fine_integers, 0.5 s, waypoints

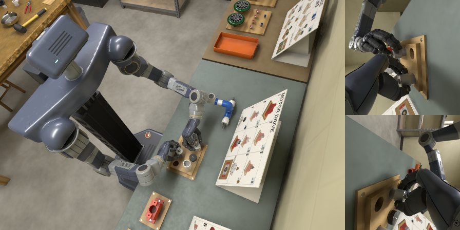R 391 -8 48, 58 48 -66, -63 77 0, 26, tips 15 25 124, 24 66 125, 6 67 125, -10 40 62, -21 39 56. L 461 51 48, 61 -45 -65, 59 81 0, 26, tips 15 -25 124, 24 -67 125, 7 -66 125, -10 -40 60, -21 -40 55. Base. Camera 677 -275 1072, -34 37 -87, 89 43 -16
39131,-829,4819,-7773,21794,3510,2612,1531,2534,12401,2358,6634,12502,575,6658,12542,-982,3985,6160,-2066,3918,5576,46101,5142,4764,7097,21952,-3297,2613,1509,-2543,12407,2419,-6663,12519,692,-6650,12528,-977,-3977,6003,-2122,-3971,5454,0,0,0

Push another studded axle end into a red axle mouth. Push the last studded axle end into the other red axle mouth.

39154,-514,6850,-7772,21793,3513,1144,1797,5580,11241,2150,5033,11984,500,4856,11838,-972,4073,5717,-2070,3924,5252,45954,5539,6961,7208,21919,-3218,1225,1819,-5615,11259,2164,-4993,11999,593,-5051,11894,-977,-4076,5703,-2156,-4160,5072,5,-16,1
